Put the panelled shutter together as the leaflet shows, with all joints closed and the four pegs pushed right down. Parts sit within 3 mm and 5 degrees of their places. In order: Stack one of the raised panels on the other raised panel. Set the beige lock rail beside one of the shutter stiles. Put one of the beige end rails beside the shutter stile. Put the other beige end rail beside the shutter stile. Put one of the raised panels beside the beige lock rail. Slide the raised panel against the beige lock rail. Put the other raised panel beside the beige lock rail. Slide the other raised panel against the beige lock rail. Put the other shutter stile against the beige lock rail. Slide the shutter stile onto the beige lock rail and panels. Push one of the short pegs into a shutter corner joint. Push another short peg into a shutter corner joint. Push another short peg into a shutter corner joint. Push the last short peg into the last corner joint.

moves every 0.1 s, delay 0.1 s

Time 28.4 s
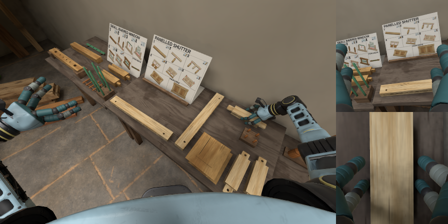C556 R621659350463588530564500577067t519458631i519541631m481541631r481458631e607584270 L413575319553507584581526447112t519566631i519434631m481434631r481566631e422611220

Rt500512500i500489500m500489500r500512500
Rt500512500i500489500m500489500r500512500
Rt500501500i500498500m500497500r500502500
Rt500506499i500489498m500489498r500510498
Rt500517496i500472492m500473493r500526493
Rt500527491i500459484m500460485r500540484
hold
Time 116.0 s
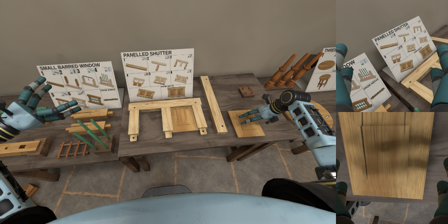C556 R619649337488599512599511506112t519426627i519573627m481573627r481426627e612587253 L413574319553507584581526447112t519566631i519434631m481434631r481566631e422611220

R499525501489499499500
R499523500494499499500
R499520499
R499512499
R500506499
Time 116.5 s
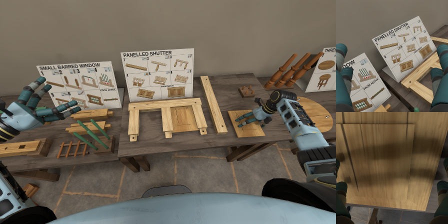C556 R619659337488599499599512506112t519426627i519573627m481573627r481426627e606588265 L413574319553507584581526447112t519566631i519434631m481434631r481566631e422611220

hold
Rt500506504i500496503m500494504r500506504
Rt500512505i500490504m500488504r500512505
Rt500513504i500490504m500487503r500512504
Rt500513503i500490502r500513503
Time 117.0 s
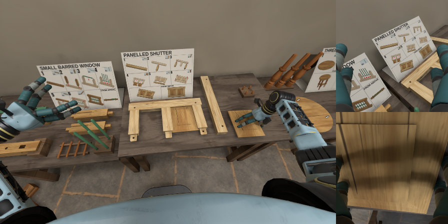C556 R619659337488599500599512506112t519430629i519568629m481568630r481429628e606588266 L413575319553507584581526447112t519566631i519434631m481434631r481566631e422611220

Rt500509503i500504499m500503500r500510503
Rt500511503r500511503
Rt500511504i500487504m500486504r500514505
Rt500522505i500467506m500466505r500531506
R502503499t500532505i500450504m500449503r500547504
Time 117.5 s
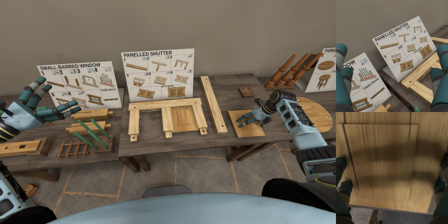C556 R620659338487599500599513506112t519435630i519568629m481567630r481434629e606588266 L413575319553507584581525447112t519566631i519434631m481434631r481566631e422611221

Rt500536503i500447501m500446500r500553501
Ri500449501m500448500
hold
Rr500553501
hold
Rt500535504i500450501m500449500r500552501
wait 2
R500497499
R500487499
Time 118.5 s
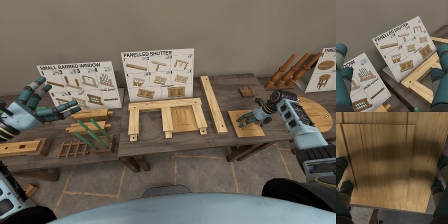C556 R620658338487599500599513506112t519436630i519564630m481564630r481435630e606588266 L413575319553507584581526447112t519566631i519434631m481434631r481566631e422611220

R500469499
R497452498
R484447493501500500500e517487484
R469452488
R453468483502500501500
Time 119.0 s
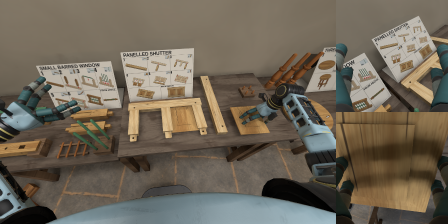C556 R618646337489599500599511506112t519436630i519564630m481564630r481436630e610585261 L413574319553507584581526447112t519566631i519434631m481434631r481566631e422611220

R443483480502500501500
R437493478503500501500
R435497477
R435499477503500502500
R435500477
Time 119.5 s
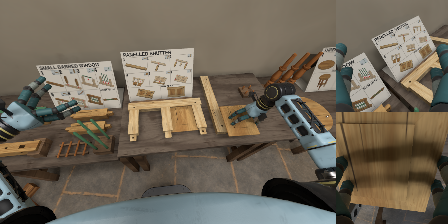C556 R596639330489599504599510506112t519436630i519564630m481564630r481436630e612587252 L413575319553507584581526447112t519566631i519434631m481434631r481566631e422611220

R435500477503500502500
R435499477
R435499477503499501500
R435499477503499501500
R436499478503499502500
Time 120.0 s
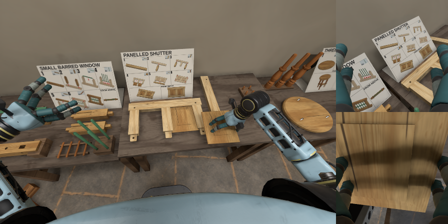C556 R569639321489599507599510507112t519436630i519564630m481564630r481436630e607594248 L413575319553507584581526447112t519566631i519434631m481434631r481566631e422611220

R436499478503500502500
R436500478503500502500e476518505
R436500477503500502500
R436499477503500501500
R436499477503499501500
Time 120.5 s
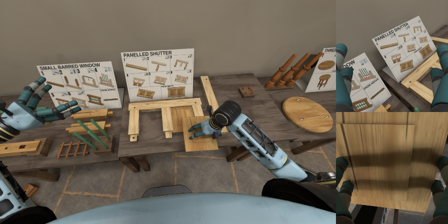C556 R542640313488599512599511507112t519436630i519564630m481564630r481436630e597602249 L413575319553507584581526447112t519566631i519434631m481434631r481566631e422611220

R436499478503499501500
R437499478503499502500
R437499477503500502500i500451501m500450500r500550501
R437499477503500502500e458512506
R439499478503500501500
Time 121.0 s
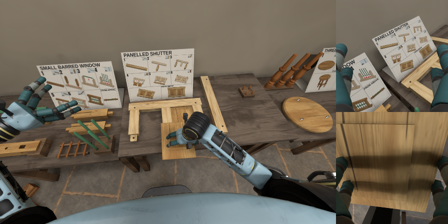C556 R514641304488598516599511508112t519436630i519564630m481564630r481436630e580610252 L413575319553507584581525447112t519566631i519434631m481434631r481566631e422611220

R443499479503499501500
R454499483
R467499487502499502500
R482498493
R493498496
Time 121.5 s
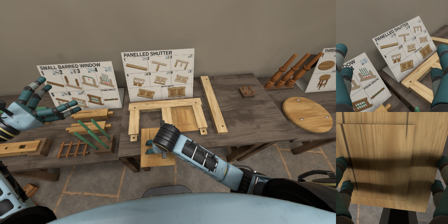C556 R492641297488597519599510509112t519436630i519564630m481564630r481436630e564613254 L413575319553507584581525447112t519566631i519434631m481434631r481566631e423611220

hold
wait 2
R501499499
hold
R502499499
R503499499
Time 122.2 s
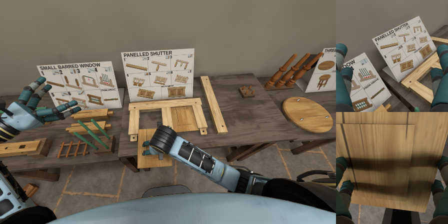C556 R490641296487597520599512509112t519436630i519564630m481564630r481436630e563613254 L413575319553507584581525447112t519566631i519434631m481434631r481566631e422611220

hold
hold
hold
R499503496498500500500
R497508493495499500500
R493516487489498500500
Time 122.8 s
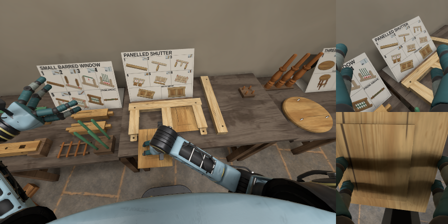C556 R490641296487597519599512509112t519436630i519564630m481564630r481436630e563613254 L413575319553507584581525447112t519566631i519434631m481434631r481566631e422611220

R491523483485498501500e491501498
R491528483486498501500
R493529487489498501500
R496527493
R499524499
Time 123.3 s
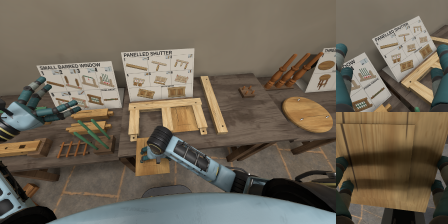C556 R487651290486599502599513510112t519436630i519564630m481564630r481436630e560613253 L413575319553507584581525447112t519566631i519434631m481434631r481566631e422611220

R500516505499500500500
R500508509
R500502513
R499500516
R499500518
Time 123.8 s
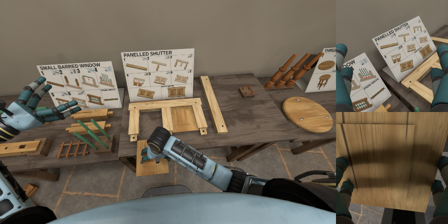C556 R486658292487599498599513510112t519436630i519564630m481564630r481436630e558613253 L413575319553507584581525447112t519566631i519434631m481434631r481566631e422611220

R499500519
R500500514
hold
hold
hold
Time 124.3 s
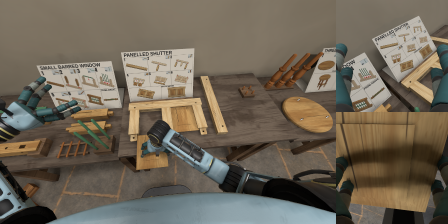C556 R485658299486599499599514510112t519436630i519564630m481564630r481436630e556612257 L413575319553507584581525447112t519566631i519434631m481434631r481566631e422611220

hold
R501499500
R501499501
R501499503
R500499504
R500499504
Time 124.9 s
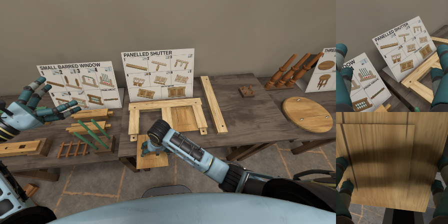C556 R485658300486599499599514510112t519436630i519564630m481564630r481436630e556612257 L413575319553507584581525447112t519566631i519434631m481434631r481566631e422611220

R500499504
R501499504
hold
hold
hold
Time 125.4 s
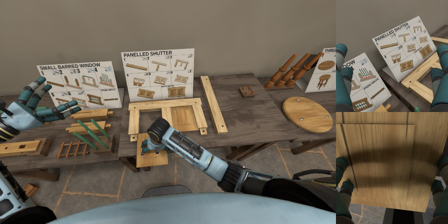C556 R485658301486599499599514510112t519436630i519564630m481564630r481436630e555612259 L413575319553507584581525447112t519566631i519434631m481434631r481566631e422611220

hold
R500499505
R499499511
R499500516
R499500516t500527504i500464504m500462503r500538504e496495513
R500500512t500509502i500488503m500487503r500513503
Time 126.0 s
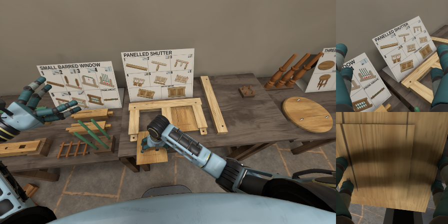C556 R485658305486599499599514510112t519436630i519564630m481564630r481436630e554611261 L413575319553507584581525447112t519566631i519434631m481434631r481566631e422611220

Rt500499500i500501500m500501500r500499500
Rt500497500i500503500m500503500r500497500
Rt500495500i500504499m500504499r500495499
Rt500492498i500508497m500508497r500492498
Ri500505498m500505498r500494498
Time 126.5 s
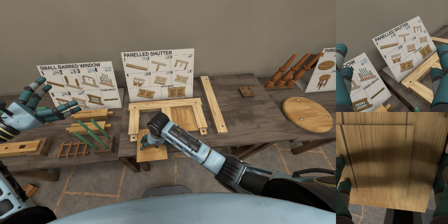C556 R485658308486599499599514510112t519431629i519569629m481568629r481431629e554610263 L413575319553507584581525447112t519566631i519434631m481434631r481566631e422611220

Rt500498499i500502499m500503499r500498499
R501498499t500501500r500501500
R501492499m500499500r500502500
R501485498501500500500t500509503i500493503m500492503r500509503
R500481490506501499500t500513503i500488503m500487503r500513503
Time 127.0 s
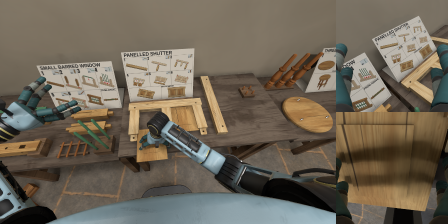C556 R484657308486599499599514510112t519428628i519572628m481572628r481428628e554610263 L413575319553507584581525447112t519566631i519434631m481434631r481566631e422611220

R499480481513501498500r500510503
R498486473518501498500t500513501i500488501m500488501r500512501
R498493470521502497500t500512500i500487500m500487500r500513500
R497498468522502497500t500504501i500493502m500493502r500507502
R497500467523502497500t500513501i500478502m500478502r500522502
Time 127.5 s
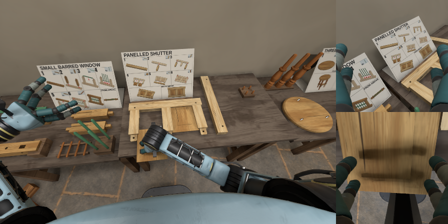C556 R484651300490597520599508510089t519448631i519554631m481553631r481446631e557612257 L413575319553507584581525447112t519566631i519434631m481434631r481566631e422611220

R497501467523502498500t500504501i500495501m500495501r500505501e506506469
R497502468522502498500t500514499i500481499m500481499r500519499e502505464
R497508473519501498500t500497499i500505498m500505498r500494498e500504463
R498515480515500498500t500495499i500507498m500507498e499502467
R499518492509500499500i500510499e497501474
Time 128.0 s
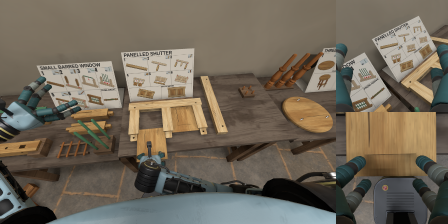C556 R482653288494587549600501509068t519456631i519541632m481541632r481459632e559614245 L413575319553507584581525447112t519566631i519434631m481434631r481566631e422611220

R499516504e495500481
R499510517e491499489
R499504526m500501500
R498501532
R498500536
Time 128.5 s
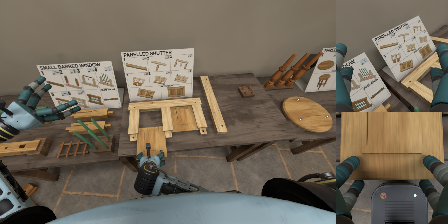C556 R481658293495584554600500509081t519451631i519549631m481549631r481451631e556614238 L413575319553507584581525447112t519566631i519434631m481434631r481566631e422611221

R498500537
R497499537
R497499536
R497499536m500501501e490497522
R498499535e491497523
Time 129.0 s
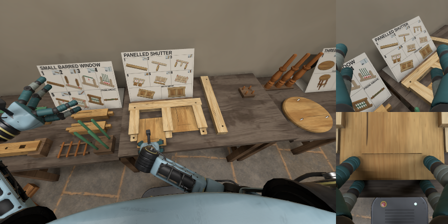C556 R480658309495584554600500509081t519451631i519549631m481549631r481451631e552614245 L413575319553507584581525447112t519566631i519434631m481434631r481566631e422611220

R498499533e491496522
R498499526
R499498519
Rm500499500
R501499504
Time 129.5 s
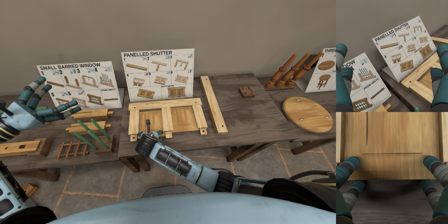C556 R479658320495584554600500509081t519451631i519549631m481550632r481451631e548612252 L413575319553507584581525447112t519566631i519434631m481434631r481566631e423611220

hold
Rm500499499
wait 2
R501499501
R500499503
R500499505
R500500505
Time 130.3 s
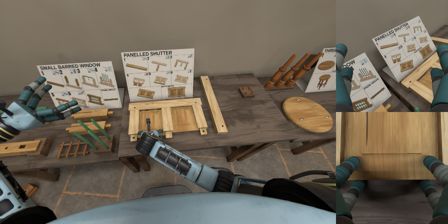C556 R479658321495584554600500509081t519451631i519549631m481549631r481451631e548612253 L413575319553507584581525447112t519566631i519434631m481434631r481566631e422611220

R500500505
R500500505m500501500
R501499506
R501499506
R500500506
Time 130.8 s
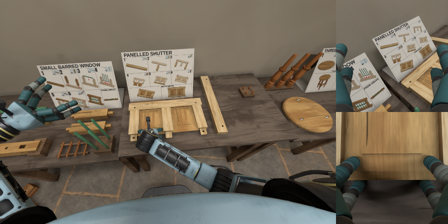C556 R479658324495584554600500509081t519451631i519549631m481549631r481451631e547612255 L413575319553507584581525447112t519566631i519434631m481434631r481566631e422611220

R500500507m500500501
R500500508
R501500500
hold
hold
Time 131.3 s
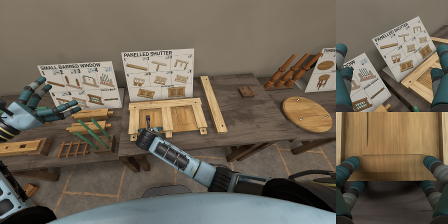C556 R478658326495584554600500509081t519451631i519549631m481550631r481451631e546611257 L413574319553507584581526447112t519566631i519434631m481434631r481566631e422611221

hold
hold
Rm500499500
R502499500t500498500i500502500m500501500r500497501
R502498497
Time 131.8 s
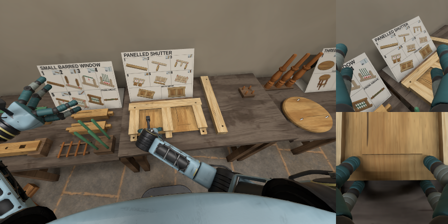C556 R478658325495584554600500509081t519451631i519549631m481550631r481451631e546612255 L413575319553507584581526447112t519566631i519434631m481434631r481566631e422611221

R502494494i500502500m500502500r500497500
R502479492
R504462493t500505500i500496500m500496500r500505500
R512452500m500496500r500509500e505500503
R523452510t500505500r500504500e510500509
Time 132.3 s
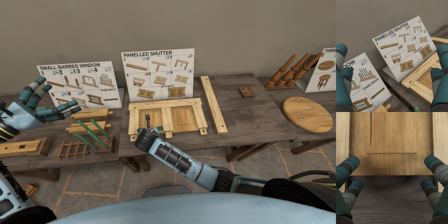C556 R479650322495584554600500509081t519452631i519549631m481549631r481450632e547612253 L413575319553507584581525447112t519566631i519434631m481434631r481566631e423611220

R538466521t500505500i500495500m500496500r500504500e520500511
R550482529500501499500i500495500m500496500r500504500e529501510
R557493533m500496500e534500508
R559497534501501500500t500502500i500497500r500502500e535499508
R559498534501501500500t500508500i500489500m500489500r500510500e535497507
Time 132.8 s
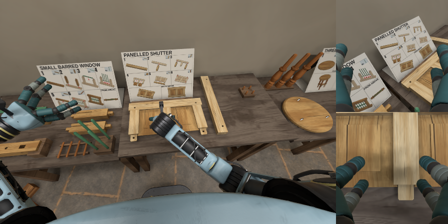C556 R497639332495584554600500509069t519458631i519543631m481544631r481457632e556612257 L413575319553507584581525447112t519566631i519434631m481434631r481566631e422611220

R559498535t500503500i500496500m500497500r500503500e534495507
R560499535t500498500i500502500m500500499r500499500e533493508
R560499535501501500500i500505500m500504500e532492508
R560499535e530492508
R559499534501502500500m500501500e528491509
